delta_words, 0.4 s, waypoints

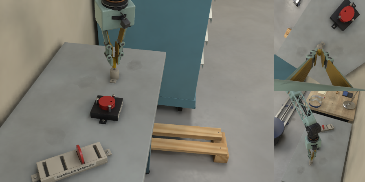R -81 604 971, -5 99 13, -91 1 -41, 15. Camera 700, 1 62 78, 100 -1 0

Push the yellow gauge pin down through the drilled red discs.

R up 53 near 12 tipaway 0 close 6
